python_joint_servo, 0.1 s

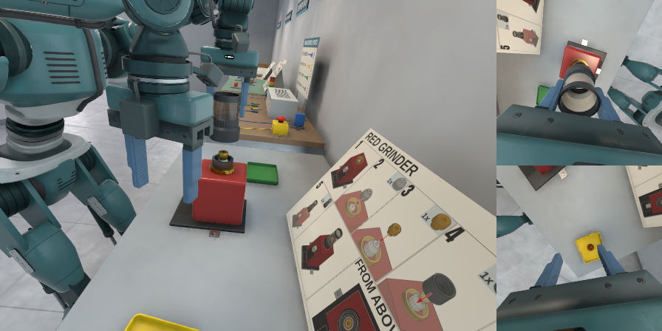R joints 116 54 -110 95 -75 90 138, 481 -296 232, 1 0 -100, 99 -16 1, 66. L joints 118 3 -107 70 -59 86 163, 488 -29 275, 1 -1 -100, -98 -21 0, 57. Torso joints 375. Base. Camera 624 -562 408, -12 89 -43, 98 19 11
right.servo_j([2.029, 0.936, -1.918, 1.651, -1.308, 1.570, 2.401])
right.gripper.move(0.066)
left.servo_j([2.059, 0.054, -1.874, 1.214, -1.021, 1.500, 2.852])
left.gripper.move(0.057)
torso.move(0.375)
base.move(0.000, 0.000, 0.000)

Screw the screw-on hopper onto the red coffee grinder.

right.servo_j([2.028, 0.935, -1.918, 1.650, -1.308, 1.570, 2.401])
left.servo_j([2.046, 0.057, -1.882, 1.227, -1.031, 1.483, 2.859])
left.gripper.move(0.047)
